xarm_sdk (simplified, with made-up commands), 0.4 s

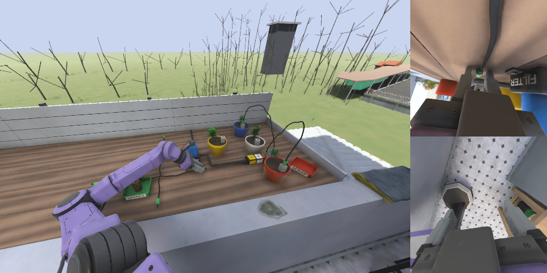R 406 -423 374, 0 0 -100, 0 -100 0, 94. L 486 419 18, 58 -40 -71, 56 83 0, 27. Base. Head 41 33. Camera 117 59 548, 63 56 -54, 66 -75 0
right.set_servo_cartesian([406.5, -423.4, 373.9, -180.0, 0.0, 0.0])
right.set_gripper_position(850)
left.set_servo_cartesian([485.9, 418.5, 18.4, 180.0, 45.0, 145.8])
left.set_gripper_position(244)
base.move(0.0, 0.0, 0.0)
head.move(41.5, 32.9)

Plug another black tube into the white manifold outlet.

right.set_servo_cartesian([406.6, -423.3, 373.9, -180.0, 0.0, 0.0])
left.set_servo_cartesian([486.3, 417.5, 29.3, 180.7, 45.0, 146.7])
left.set_gripper_position(2)
base.move(-0.1, 0.0, 0.0)
head.move(41.3, 32.9)
